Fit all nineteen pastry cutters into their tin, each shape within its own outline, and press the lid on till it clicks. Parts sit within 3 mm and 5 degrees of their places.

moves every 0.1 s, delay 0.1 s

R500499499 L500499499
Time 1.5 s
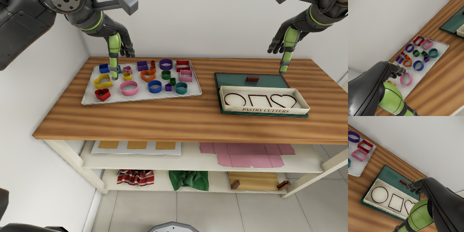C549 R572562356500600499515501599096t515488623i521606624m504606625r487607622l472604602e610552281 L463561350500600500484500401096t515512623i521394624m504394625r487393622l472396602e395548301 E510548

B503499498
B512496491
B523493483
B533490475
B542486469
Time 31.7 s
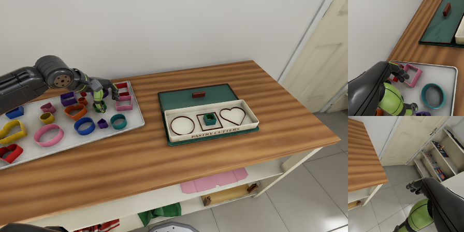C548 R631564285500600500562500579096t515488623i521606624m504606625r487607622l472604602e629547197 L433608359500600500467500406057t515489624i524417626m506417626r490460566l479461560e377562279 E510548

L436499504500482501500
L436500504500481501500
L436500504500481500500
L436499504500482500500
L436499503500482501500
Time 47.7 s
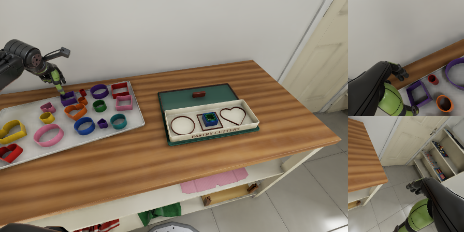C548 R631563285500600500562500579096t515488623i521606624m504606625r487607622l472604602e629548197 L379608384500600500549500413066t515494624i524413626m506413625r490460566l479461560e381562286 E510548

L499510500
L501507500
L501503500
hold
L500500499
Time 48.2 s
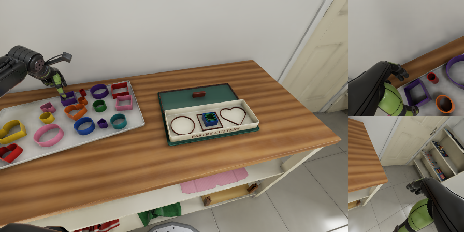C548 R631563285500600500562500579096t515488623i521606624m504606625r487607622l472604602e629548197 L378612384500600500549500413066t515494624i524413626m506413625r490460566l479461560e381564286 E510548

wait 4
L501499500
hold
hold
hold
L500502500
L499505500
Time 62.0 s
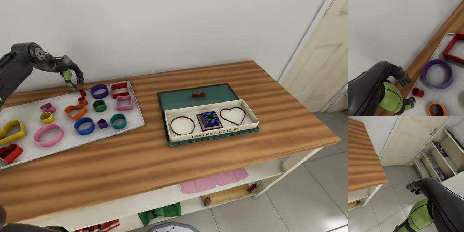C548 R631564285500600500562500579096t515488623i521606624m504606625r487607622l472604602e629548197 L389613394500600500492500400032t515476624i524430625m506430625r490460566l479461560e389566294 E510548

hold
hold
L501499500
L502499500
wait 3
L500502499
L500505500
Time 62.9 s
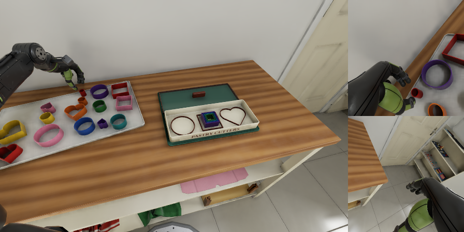C548 R631564285500600500562500579096t515488623i521606624m504606625r487607622l472604602e629548197 L390613394500600500492500400032t515476624i524430625m506430625r490460566l479461560e389566295 E510548

L500510500
L500514500
L499515499
L499514499
L500510499
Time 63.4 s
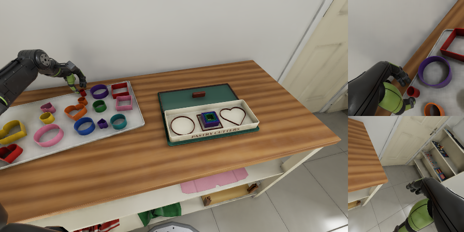C548 R631564285500600500562500579096t515488623i521606624m504606625r487607622l472604602e629548197 L390619394500600500492500400032t515476624i524430625m506430625r490460566l479461560e389568295 E510548

L501505500t500494500i500506500m500505500
Li500510500m500511500
Lt500495500i500505500
L499499499t500495500i500505500m500505500
Lt500496499i500502500m500499500
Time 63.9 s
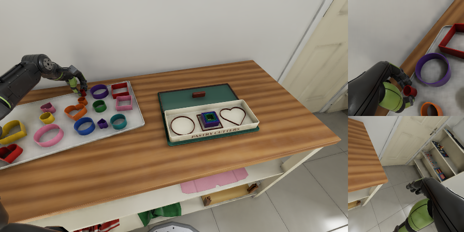C548 R631564285500600500562500579096t515488623i521606624m504606625r487607622l472604602e629548197 L390622394500600500492500400020t515472625i524437626m506438625r490460566l479461560e390570295 E510548

Lt501491498i499504499m500501499r500500498l500499498
Lt501487496i499506498m500505497r500500497l501500497
Lt501490497i499505498l501500497
L500498499t501493498i499504498m500504498r500500497l501500497
L500492499r500500497e498495499
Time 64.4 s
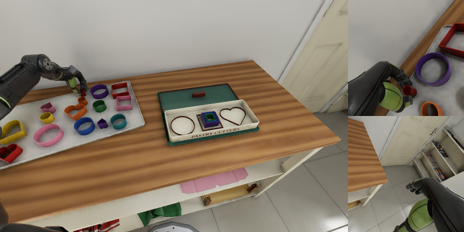C548 R631564285500600500562500579096t515488623i521606624m504606625r487607622l472604602e629548197 L390622394500600500492500400017t515470624i524438626m506438625r490460564l479461557e390570295 E510548

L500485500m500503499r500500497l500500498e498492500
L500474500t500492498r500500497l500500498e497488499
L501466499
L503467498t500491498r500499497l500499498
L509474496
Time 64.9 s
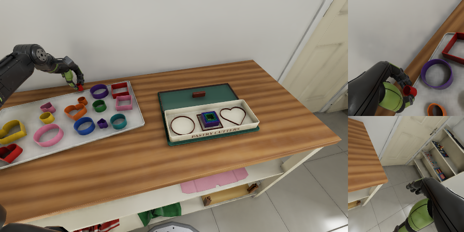C548 R631563285500600500562500579096t515488623i521606624m504606625r487607622l472604602e629548197 L390612394500600500492500400018t515470624i524438625m507438625r491460559l479461554e388565295 E510548

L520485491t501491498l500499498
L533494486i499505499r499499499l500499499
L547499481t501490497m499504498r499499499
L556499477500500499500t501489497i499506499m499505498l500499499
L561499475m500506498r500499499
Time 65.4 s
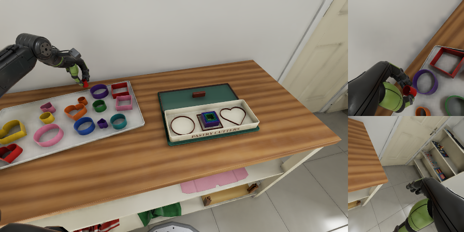C548 R631563285500600500562500579096t515488623i521606624m504606625r487607622l472604602e629548197 L404604389499600500493500400017t515470624i523439625m506437625r490458557l478459551e385563291 E510548

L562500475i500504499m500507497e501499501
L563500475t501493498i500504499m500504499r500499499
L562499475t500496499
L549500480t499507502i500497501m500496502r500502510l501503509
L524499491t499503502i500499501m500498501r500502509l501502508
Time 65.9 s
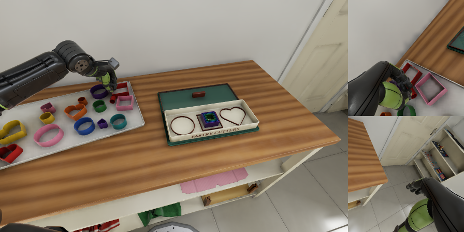C548 R631564285500600500562500579096t515488623i521606624m504606625r487607622l472604602e629548197 L438605375499600501493501400000t516458621i523445624m506444623r490457556l478458551e386564293 E510548

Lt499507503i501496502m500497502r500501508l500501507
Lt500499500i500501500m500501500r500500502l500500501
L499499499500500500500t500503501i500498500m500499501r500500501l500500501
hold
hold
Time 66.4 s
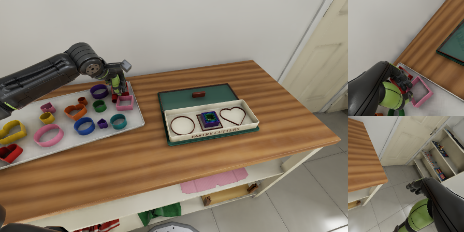C548 R631564285500600500562500579096t515488623i521606624m504606625r487607622l472604602e629548197 L444605373499600500493500400006t515463623i523443625m506441625r490459565l479461559e388565295 E510548

L494500501t500511500i500489500m500490500
L487500502500499499500t500515500i500485500m500486500
L477499504500498499500
L467499505500498500500
L459499506500497500500
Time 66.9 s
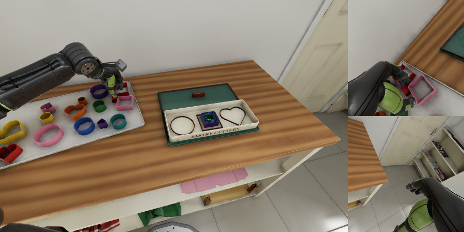C548 R631564285500600500562500579096t515488623i521606624m504606625r487607622l472604602e629548197 L439605374500600500494500400035t515478624i523428625m506428625r490459566l479461559e386564292 E510548

L454499507500496500500
L452500508500497500500
L452500508500497500500
L452499508500496500500
L453499508500496500500
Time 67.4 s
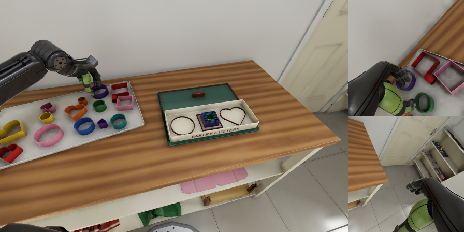C548 R631564285500600500562500579096t515488623i521606624m504606625r487607622l472604602e629548197 L412605378500600500501500400039t515480624i523426625m506426625r490459566l479461559e380563284 E510548

L458500506500497500500
L466500505501498500500
L477503504500498501500
L487506502e500498500
L495510501
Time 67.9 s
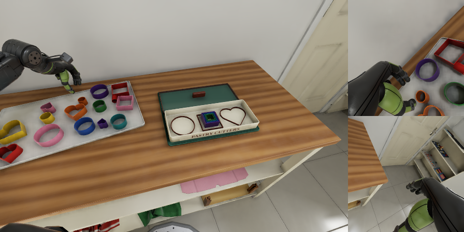C548 R631564285500600500562500579096t515488623i521606624m504606625r487607622l472604602e629548197 L394606381500600500506500400039t515480624i523426625m506426625r490459566l479461559e379563283 E510548

L499511500
L501510499
L501506499
L500502500
L500500500
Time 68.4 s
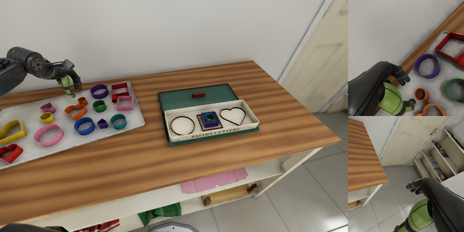C548 R631564285500600500562500579096t515488623i521606624m504606625r487607622l472604602e629548197 L393611381500600499506499400039t515480624i523426625m506426625r490459566l479461559e379563282 E510548

hold
hold
L505499499t500512500i500488500m500488500
L512499498t500518500i500482500m500481500
L522498498501499499500
L531497497
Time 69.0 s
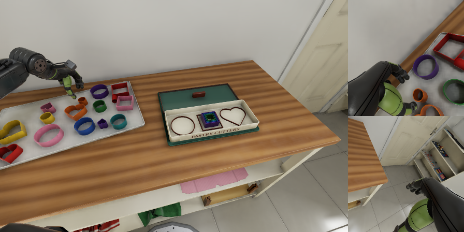C548 R631564285500600500562500579096t515488623i521606624m504606625r487607622l472604602e629548197 L395611381500600500506500400060t515490624i523415625m506415626r490459566l479461559e379563283 E510548

L539497497500499500500
L544498496
L546498496500499500500
L546499496e511502515
L545501496500499500500e514502518
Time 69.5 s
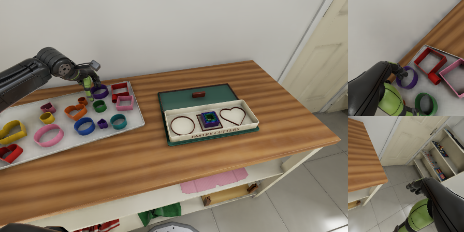C548 R631564285500600500562500579096t515488623i521606624m504606625r487607622l472604602e629548197 L417611380500600500508500400076t515498624i523408625m506408625r490459566l479461559e382565287 E510548

L544502496500498500500e515505517
L541503496e516505517
L534504497
L524503498
L514503498
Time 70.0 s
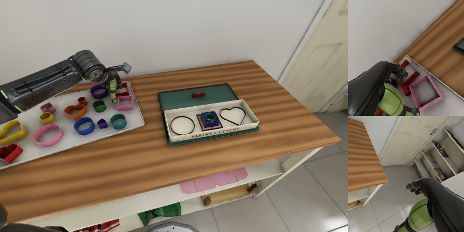C548 R631564285500600500562500579096t515488623i521606624m504606625r487607622l472604602e629548197 L441612378500600501510501401076t515498624i523408625m506408625r490459566l479461559e391568297 E510548

L506501499
hold
L499499499500499499500
hold
hold
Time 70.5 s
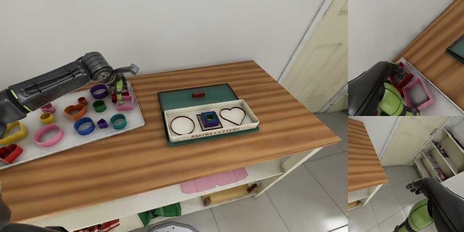C548 R631564285500600500562500579096t515488623i521606624m504606625r487607622l472604602e629548197 L444613378500600501511500401076t515498624i523408625m506408625r490459566l479461559e392568298 E510548

hold
hold
hold
L498500500
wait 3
L499502499
L499505499
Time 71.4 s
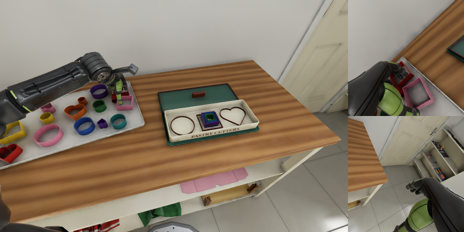C548 R631564285500600500562500579096t515488623i521606624m504606625r487607622l472604602e629548197 L443613378501600500511500401076t515498624i523408625m506408625r490459566l479461559e392568297 E510548

L499510499
L500514500
L500515500
L499513499500500501500
L499510499
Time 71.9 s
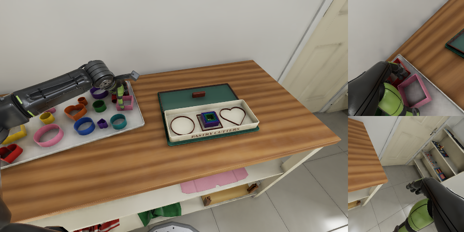C548 R631564285500600500562500579096t515488623i521606624m504606625r487607622l472604602e629548197 L443620378500600500511500401076t515498624i523408625m506408625r490459566l479461559e392570297 E510548

L500505500
hold
hold
Lt500493500i500506500m500506500
Lm500511500
Lt500494500i500506500m500505500
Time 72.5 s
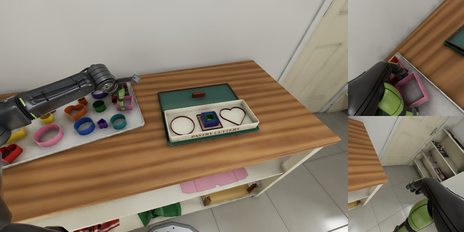C548 R631564285500600500562500579096t515488623i521606624m504606625r487607622l472604602e629548197 L443622378500600500511500401069t515495624i523412625m506411625r490459566l479461559e392572297 E510548

Lt500495500i500506500m500505500
Li500502500m500501499
Lt500490500i500503500m500504499r500500498l500500498
Lt501485499i500505500m500506499r500500497l501500497
L499494499i500506500r500500497
L499487499t501486499i500508500m500508499r500500497l501499497
L499477500r500500497
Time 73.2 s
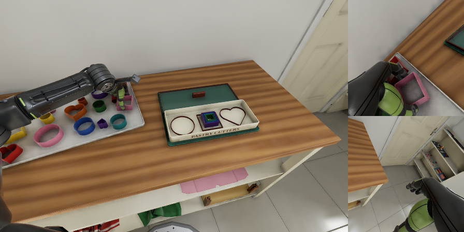C548 R631564285500600500562500579096t515488623i521606624m504606625r487607622l472604602e629548197 L443621378500600500511500401062t515491624i524415625m506415625r490459563l479461557e392571297 E510548

L500469500r500500497l500500498
L500465500r500500497l500500498
L500466500e500486503
L499474500i499507500r500499497l500499498e500486503
L499484500e501494502
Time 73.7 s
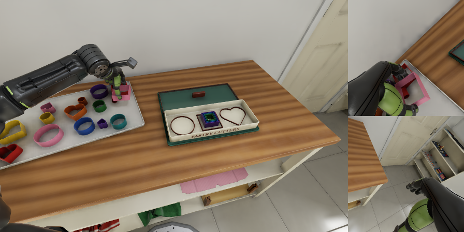C548 R631564285500600500562500579096t515488623i521606624m504606625r487607622l472604602e629548197 L443606378500600500511500401061t515491624i524415625m506415625r490460559l479460553e392566298 E510548

L499492499e501499501
Lr499499499l500499499e500500500
hold
hold
L506500498500503500500
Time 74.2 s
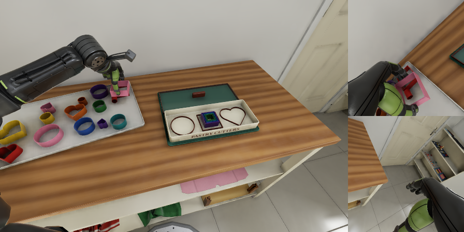C548 R631564285500600500562500579096t515488623i521606624m504606625r487607622l472604602e629548197 L443601378500600500511500401061t515491624i524415625m506415625r490458556l478458551e392564298 E510548

L515502496500507500500
L528505492500513499500
L539507489500518499500
L550506486500523500500e514504511
L557504484500527500500e518502514
